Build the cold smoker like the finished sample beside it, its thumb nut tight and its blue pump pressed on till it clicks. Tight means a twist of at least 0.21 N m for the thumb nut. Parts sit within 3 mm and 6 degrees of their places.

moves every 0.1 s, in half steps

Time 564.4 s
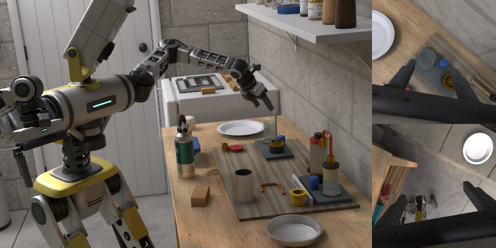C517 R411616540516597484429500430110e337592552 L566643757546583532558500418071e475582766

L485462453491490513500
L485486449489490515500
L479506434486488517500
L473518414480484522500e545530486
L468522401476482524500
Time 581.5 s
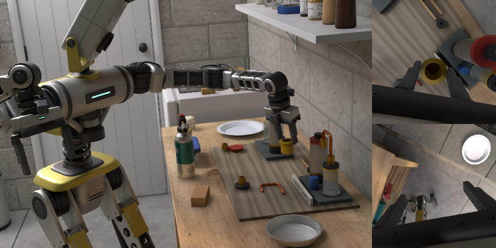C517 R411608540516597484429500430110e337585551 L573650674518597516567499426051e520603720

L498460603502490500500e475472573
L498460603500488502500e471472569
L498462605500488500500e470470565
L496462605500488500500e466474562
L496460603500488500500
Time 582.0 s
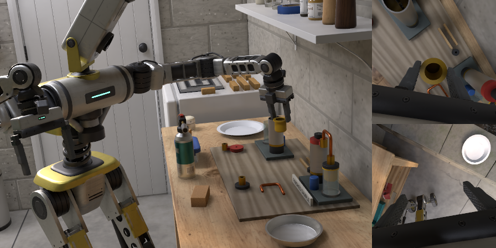C517 R411608540516598484429500430110e337585551 L573639702517597518574500433051e512595739

L498460603500488500500
L498462605500490500500
L498462605500490500500
L498466605502488500500
L498470605502488500500
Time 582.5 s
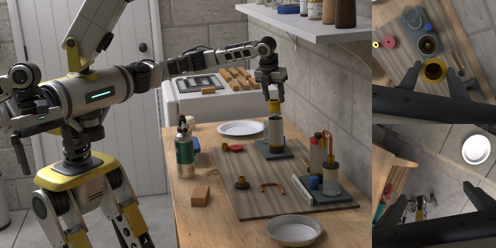C517 R411608540516597484429500430110e337585551 L572629730515597520581500441051e502591751

L498482603500488500500
L497494595500490500500
L498508577500492500500
L498520562502492500500
L498542560502492500500
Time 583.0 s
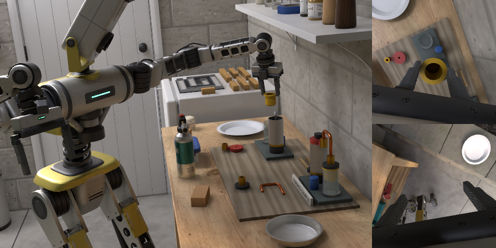C517 R411608540516597484429500430110e337585551 L572631751513597521586500448051e496588757

L499560566500492500500
L499570568500494500500
L498566562500494500500
L498552544500496500500
L499538526
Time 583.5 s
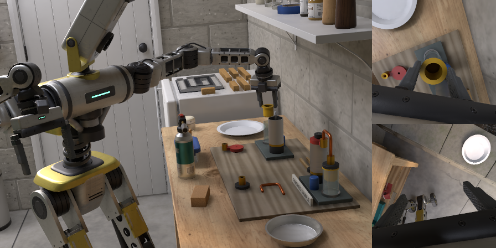C517 R411608540516597484429500430110e337585552 L571647767511597521588500453051e493588759

L499520512500498500500
L500506502
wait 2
L500500500
hold
L500502500
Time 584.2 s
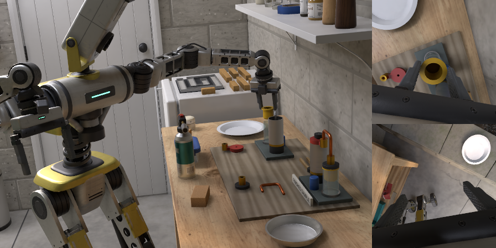C517 R411608540516597484429500430110e337585551 L571649767511597521588500453051e493588759

L502510500
L504518502
L504518502
L502514500
L500512500
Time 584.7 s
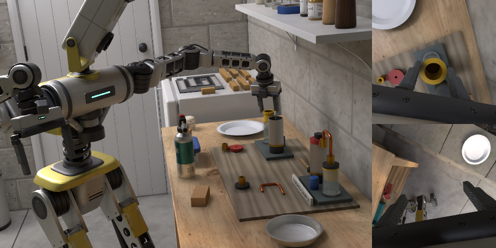C517 R411608540516597484429500430110e337585551 L572653768511597521589500453051e494588758

L500512500
hold
L500502500
hold
hold
L500516500
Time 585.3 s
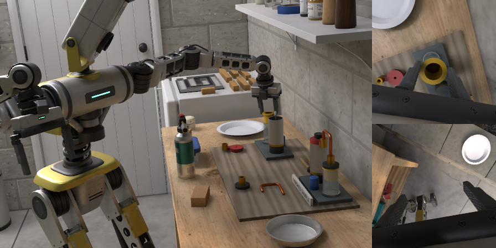C517 R411608540516597484429500430110e337585551 L572654768511597521588500453051e495588758

L500532500
L500536500
L500530500
L500522500
L500516500
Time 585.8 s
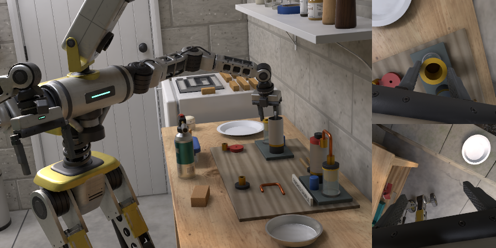C517 R411608540516597484429500430110e337585551 L572662768511597521588500453051e496590757

hold
L500502500
hold
hold
L500502500
L500504500
L500506500
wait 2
L502506500500500500515
hold
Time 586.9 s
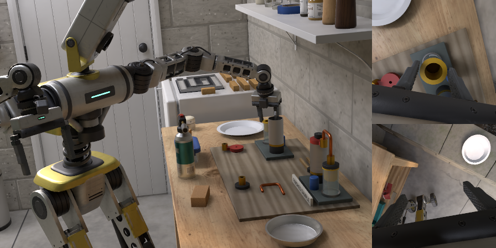C517 R411608540516597484429500430110e337585551 L572663768511597521589500453066e496590756

hold
hold
L498486496
L495464494
L490440481498498500500
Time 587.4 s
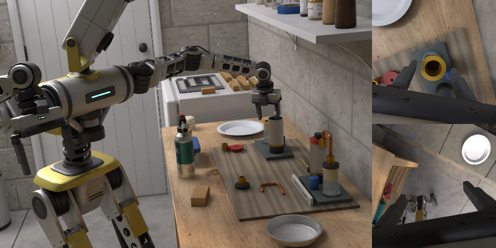C517 R411608540516597484429500430110e337585551 L571658767511597521589500454066e495589757

L482424460494494503500
L476418440490492505472
L473422430488490505500e489500509
L468438421487488507500
L463462411485486508500
